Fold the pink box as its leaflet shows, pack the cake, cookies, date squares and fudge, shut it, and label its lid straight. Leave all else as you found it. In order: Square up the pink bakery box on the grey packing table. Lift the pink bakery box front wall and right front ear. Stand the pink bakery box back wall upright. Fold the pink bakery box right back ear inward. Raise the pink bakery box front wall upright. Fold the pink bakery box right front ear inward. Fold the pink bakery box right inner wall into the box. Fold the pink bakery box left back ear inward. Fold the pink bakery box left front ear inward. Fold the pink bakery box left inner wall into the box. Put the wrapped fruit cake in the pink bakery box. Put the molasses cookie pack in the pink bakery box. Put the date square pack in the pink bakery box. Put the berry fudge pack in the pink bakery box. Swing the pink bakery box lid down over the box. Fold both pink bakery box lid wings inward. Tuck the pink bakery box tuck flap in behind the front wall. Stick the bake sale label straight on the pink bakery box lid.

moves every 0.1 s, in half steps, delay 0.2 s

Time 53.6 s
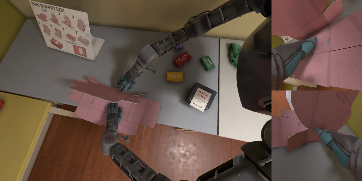C571 R484678323501600500411501455027t555604574i530640600m505652603r482645598e574642388 L454697270497599514516515402030t555396574i526357596m503346602r482355597e529620198

R517518524495498509500i499500500m499501500
R521522522495500509500
R521522519494500508500 Lm503513513
R518518516495500506500
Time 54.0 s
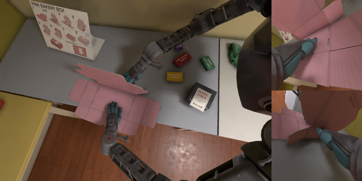C571 R487682330491599496412490454030t555604574i527644597m504654602r482645598e585645396 L454697270497599514516515402030t555396574i526357596m504346602r482355597e529620198

Rm500500499
R505504504m500499500 Lm503513512
hold
R502502501500500500500
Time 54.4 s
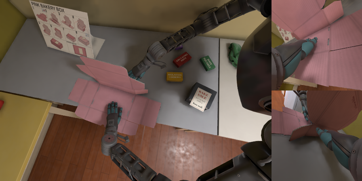C571 R489684331488599493412486454029t555604574i527643597m504653602r482645598e590646398 L454697270497599514516515402030t555396574i526357596m504346602r482355597e529620198

Rm500501500
hold
Re506504492 Lm503513513
R503500500m500500499e518520468
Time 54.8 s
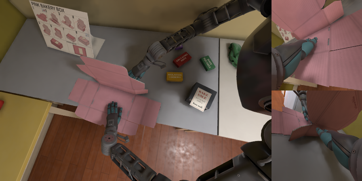C571 R489684332487599493412486454030t555604574i527643597m504654602r482645598e590646398 L454697270497599514516515402030t555396574i526357596m504346601r482355597e529620198

Rm500501498e528532445
Re532534434
R502500501m500501498e529530428 Lm502514513
Rm500502497e527526424
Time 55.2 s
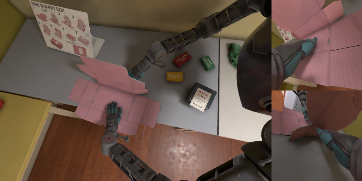C571 R489684331488599493412486454029t555604574i527643597m504652604r482645598e595651388 L454697270497599514516515402030t555396574i526357596m505346601r482355597e529619198

Re525522420
R502502501m500503497e522516418 Lm502514513
Re514510440
Rm500503496
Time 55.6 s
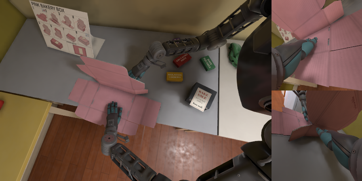C571 R489684331488599493412486454028t555604574i527643597m504651605r482645598e599655375 L454697270497599514516515402030t555396574i526357596m504347602r482355597e529620198

Rm500502497
Rm500500499
Rm500499501
R504502501m500499501
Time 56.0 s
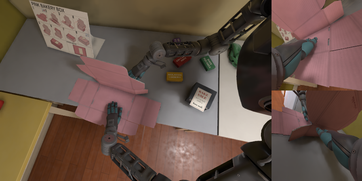C571 R489684332488599493412486454030t555604574i527643597m504654601r482645598e601656367 L454697270496599514516515402030t555396574i526357596m504347602r482355597e529620198

R528512504499488502500e519500538
R557526505496476505500e538494584
R578534508495470506500e552490592
R580536505495468506500
R574544500496478505500
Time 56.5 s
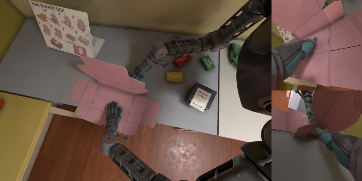C571 R494687332486599491417484446029t555604574i527643597m504653602r482645598e605656376 L454697270496599514516515402030t555396574i526357596m504347602r482355597e529620198

R567550496
R555538475497506500500
R540514453498518499500
R523500457500516500500
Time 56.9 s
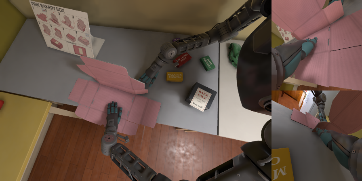C571 R511697332484598487427479435029t555604574i527643597m504653602r482645598e620654385 L454697270497599515516515402030t555396574i526357596m504347602r482355597e529620198

R509500482
R503500500
hold
hold
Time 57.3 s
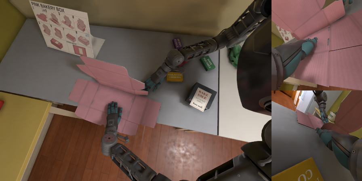C571 R515698325483598488422479442029t555604574i527643597m504653602r482645598e625655379 L454697270497599514516515402030t555396574i526357596m504347602r482355597e529620198

Lm503514514
R506500489500504500500
R513500462500516500500e520504452
R518498435498526499500e526504434
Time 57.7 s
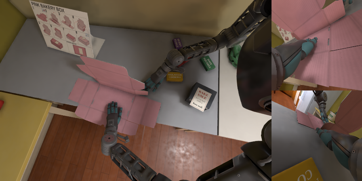C571 R515698325483598488422479442029t555604574i527643597m504653602r482645598e625655379 L454697270496599514516515402030t555396574i526357596m504347602r482355597e529620198

R516496426500530500500e521502428 Lm502513513
R507494427500532500500e514500424 Lm502513513
R501494424500534500500e505498420 Lm502513512
R498494438500528500500e499496433 Lm502512512
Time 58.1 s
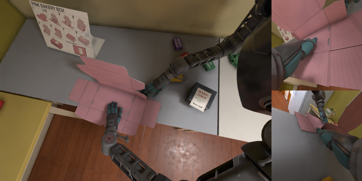C571 R518697311481598491411479458029t555604574i526643597m504653602r482645598e630656362 L454697270496599514516515402030t555396574i526357596m505346602r482355597e529620198

R498496468502514501500e497496465
R501500493502504501500m502501499e499498492 Lm502513513
hold
Lm503513513
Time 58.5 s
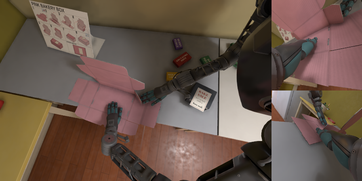C571 R517696301480598494406479474029t555604574i527643597m504653603r482645598e630655353 L454697270497599514516515402030t555396574i526357596m504346601r482355597e529619198

Re493504512
Rm502501499e478508541
Re463510563
R502500501e454508571
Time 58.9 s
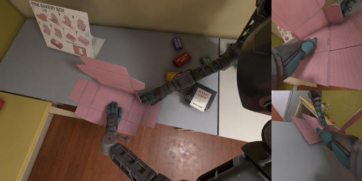C571 R517696301480598494406479474029t555604574i527643597m504653602r482645598e628656357 L454697270497599514516515402030t555396574i526357596m504346601r482355597e529620198

Re451504568
R503502500m501501498e448500566
Re445496563 Lm502514513
R503502500m500501498e443490559
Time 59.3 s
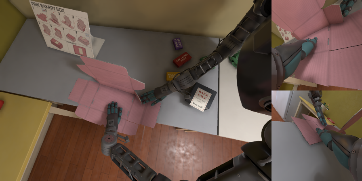C571 R517696301479598495406479474029t555604574i527643597m505653603r482645598e620657368 L454697270496599514516515402030t555396574i526357596m504346601r482355597e529620198

Rm500501500e441486555
R503502500m500501499e441484553 Lm502515513
R503502500498498499500e439480548
Re437476544
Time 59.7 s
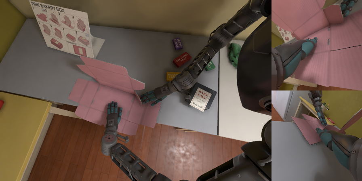C571 R517696301479598495406479474030t555604574i527643597m505654602r482645598e605654383 L454697270496599514516515402030t555396574i526357596m504346602r482355597e529620198

Re436472539 Lm503515513
Re437470534 Lm503514513
R501502493501504498500m500503496e440476514
R486500469501518498500e456498462
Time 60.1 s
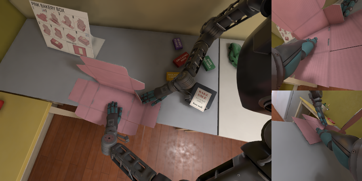C571 R517696301479598494406478474028t555604574i527643597m505652605r482645598e595650390 L454697270496599514516515402030t555396574i526357596m504347602r482355597e529620198

R471496444498530499500m500504495e462512419
R457496438498534499500m500504494e466512401
R447496448500532500500m500504494e469506401
R441498458500530500500m500504494e469498410 Lm502515514
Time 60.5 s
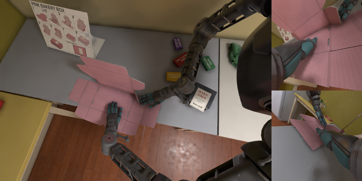C571 R513696293479598497403479489028t555604574i527643597m504652604r482645598e583649378 L454697270497599514516515402030t555396574i526357596m504347601r482355597e529620198

R436500468497530500500m500504494e456484424
R435502479496532499500m501504493e442470438 Lm503515515
R433502491497532500500m501505492e438460449 Lm503515515
R439502506499534502500m500502497r500501499e444458458 Lm503516515
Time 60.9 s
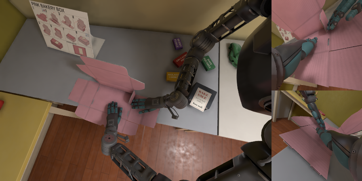C571 R499696285479598501403479513029t555604574i527643597m504653603r482644598e573646361 L454697270497599514516515402030t555396574i526357596m504347601r482355597e529620198

R448502520499534502500e452460467
R461504533500534500500e466470478
R478502531500524500500m500502498e483484489 Lm502515514
R506502502500498500500m500502498
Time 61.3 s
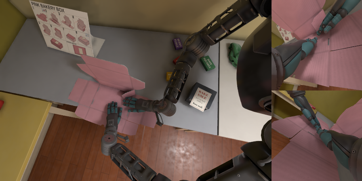C571 R486696287479598505410479538029t555604574i527643597m504653603r483645598e563638353 L454697270496599514516515402030t555396574i526357596m505347603r482355597e529620198

R530500475500474500500
R549500470500464500500m500501498
R560500482501464498500r499500500
R568500498502466497500 Lm502515514
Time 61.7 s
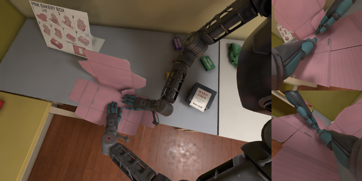C571 R487696287479598505409479536030t555604574i527643597m504654601r483645597e563638355 L454697270496599515516515402030t555396574i526357596m505347602r482355597e529620198

R574500513504466498500m500502498
R577502528504464498500m500502498
R573492527504472498500
R551464500501498496500m500502498
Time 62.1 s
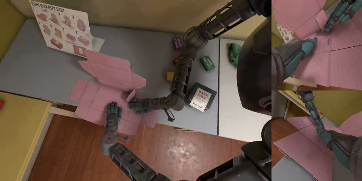C571 R503696286479598501403479507029t555604574i527643597m504653603r482645597e568642373 L454697270496599515516515402030t555396574i526357596m505347602r482355597e529620198

R530440472498518493500 Lm502514513
R514426463499524492500
R503422474500524487500m500499500e475490445
R492420481498520486500m500499501e462476455
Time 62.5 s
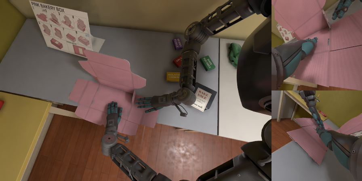C571 R512686285482598501402482507030t555604574i527643597m504655600r482645597e569643370 L454697270496599515516515402030t555396574i526357596m504347602r482355597e529620198

R476424489498518486500m500498502e452462464
R454438497498518486500e441448474
R445456502499516489500e445446482
R466478504498510493500e469468491
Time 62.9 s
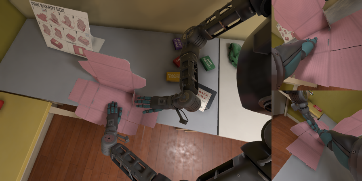C571 R510672282491600501403491520030t555604574i527643597m504654601r482645597e562638364 L454697270496599515516515402030t555396574i526357596m504347602r482355597e529620198

hold
hold
hold
Rt501499501i500500501
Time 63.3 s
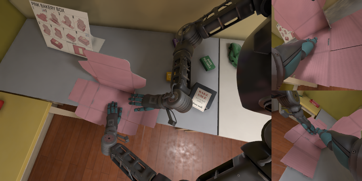C571 R503665282497600500404497528029t555604574i527643597m504653602r482645597e555631361 L454697270496599515516515402030t555396574i526357596m504347602r482355597e529620198

Rt515488507i499494507m500496504r501499501
Rt523461524i497481518m500487512r502492508
Rt510432541i495472522m500471519r503484513 Lm502514513
Rt471411544i495472519m500465517r504472520
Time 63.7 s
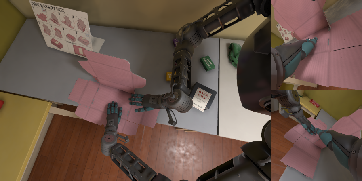C571 R503666282497600501404497528032t563599578i526640601m504651604r482645598e555631361 L454697270496599515516515402030t555396574i526357596m504347602r482355597e529620198

Rt441417528i497482510m500470512r504470517
Rt451448511i499488505m500482505
Rt469473498m500490502r501488504
Rt488490497r500496501
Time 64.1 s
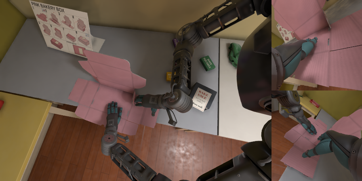C571 R503666282497600501404497528093t535504626i521610622m504614624r487614619e555631361 L454697270496599515516515402030t555396574i526357596m504347602r482355597e529620198

hold
hold
hold
hold
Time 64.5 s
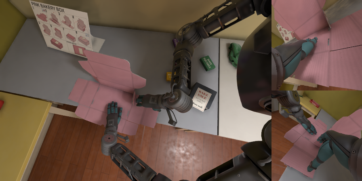C571 R503666282497600501404497528096t515487623i521606624m504607625r487607621e555631361 L454697270496599515516515402030t555396574i526357596m504347602r482355597e529620198

hold
R471498508500502497500e478476505 L510484497
R443494514499502494500e459452511 L507458491491500495500
R431490517498504493500e454440510 L494462457496494499500
R434492516498504493500e458440508 L484482421502486501500m500499500
R434492516498504493500e463440504 L483500402506482502500m499492493
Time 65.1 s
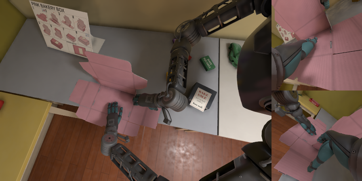C571 R495665284499600500404499529096t515487623i521606624m504607625r487607621e548623363 L455691268498599513517513402024t555396574i527357596m506359614r482355597e530616193

R434494516498504493500e467440500 L481506401509480502500m498490491
R439508516498504493500e477452494 L479508401510480503500
R449526513e491480488 L480512400510480503500m499494493
R471546508500500497500e503506487 L483516402508482503500
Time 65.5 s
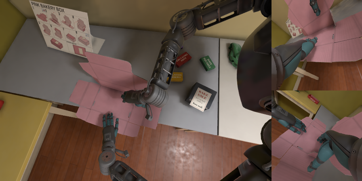C571 R481663287505600498406505533096t515487623i521606624m504607625r487607621e541611362 L451691248494598517530519406027t555396574i526357596m505351607r482355597e536614187

R490562503e510520487 L485524412508482503500
R500568500e516530487 L489548443506488502500
R500566500e520534485 L496568479502494501500
R500554503e516526487 L503560522
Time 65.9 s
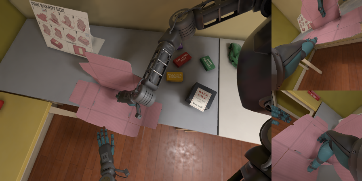C571 R475674289507600498406507533096t515487623i521606624m504607625r487607621e543614359 L447696228489597523542526413030t555396574i526357596m504347602r482355597e538617187

R500538500e509514492 L507538552
R498530499 L511518570
R500528500 L513504574
R502518501 L508498547i500500501
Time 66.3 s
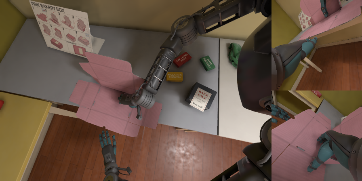C571 R475685289507600498406507533096t515487623i521606624m504607625r487607621e545618357 L447707234488597523543526414030t555396574i526357596m504347602r482355597e538623192

R503512500
L502498504i502499499
Li501501500
Rm502500501 Li502501500
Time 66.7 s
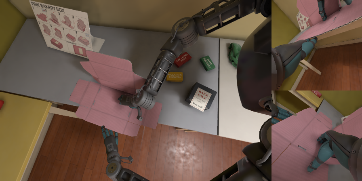C571 R475687289505600499406505533096t515487623i521606624m503606624r487607621e546619356 L449707242488597523543526414030t555396574i526357598m504347602r482355597e538623192

Li502498498
Li502498497
Li502497497
Rm503500502 Li501498497
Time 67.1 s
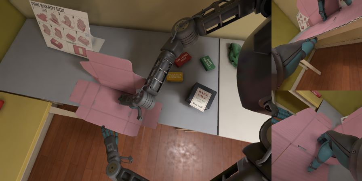C571 R475687289505600499406505533096t515487623i521606624m503606624r487607621e546619356 L449707242488597523543526414029t555396574i526358599m504347602r482355597e538623192

hold
hold
hold
R503510500497500495500
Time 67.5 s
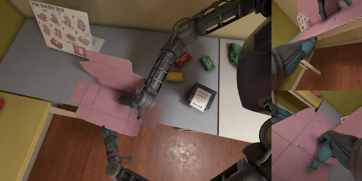C571 R475687289504600499406505533096t515487623i521606624m503606625r487607621e546619356 L449707242488597523543526414030t555396574i527356596m504347602r482355597e538623192

hold
Li501500499
Rm503500501
hold
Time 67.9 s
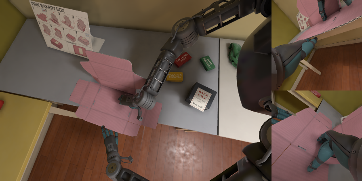C571 R475687289504600499406504534096t515487623i521606624m503606625r487607621e546619356 L449707242488597523543526414030t555396574i527356596m504347602r482355597e538623192

Li501500500
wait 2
Li501500501
hold
Li502499499
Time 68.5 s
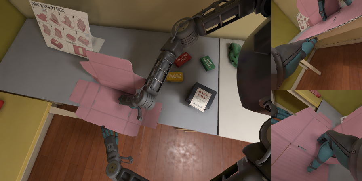C571 R475687289504600499406504534096t515487623i521606624m504606625r487607621e546619356 L449707242488597523543526414029t555396574i527358597m504347602r482355597e538623192

Li502498497
Rm504501500
Li501497497
hold
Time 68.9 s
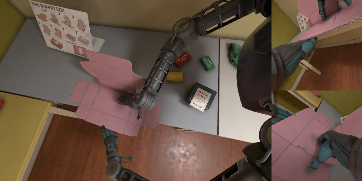C571 R475687289504600499406504534096t515487623i521606624m504606625r487607621e546619356 L449707242488597523543526414029t555396574i527357597m504347602r482355597e538623192

hold
Rm503500501 Li501498498
Li501500499
hold
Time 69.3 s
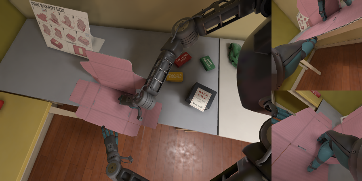C571 R475687289504600499406505534096t515487623i521606624m504607625r487607621e546619356 L449707242488597523543526414030t555396574i527355596m504347602r482355597e538623192

Li500500499
Lm500500501
Li499498498m501500501
L504496498i500498498m501499500
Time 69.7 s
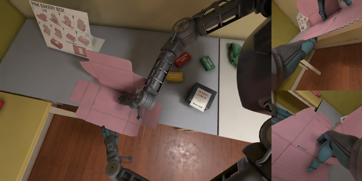C571 R475687289504600499406505534096t515487623i521606624m504606625r487607621e546619356 L449707242488597523543526414029t555396574i527358599m504348602r482355597e538623192

Rm503500502 L509482495
R503510500 L512464491i501498498m500500499
L500446490497504498500i501498497
Rm502501501 L488434496497508498500
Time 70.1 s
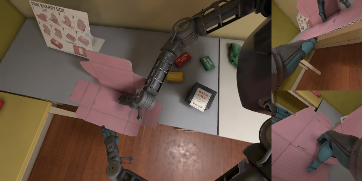C571 R475687289504600499406504534096t515487623i521606624m504606625r487607621e546619356 L450703241488597523543525414029t555396574i526357598m505347603r482355597e540620188

L485430509496508499500t503500500
L492432519494508498500i500497495e483460486
L495434529489508494500t499498498i500497496
L497438539485506490500i500497497
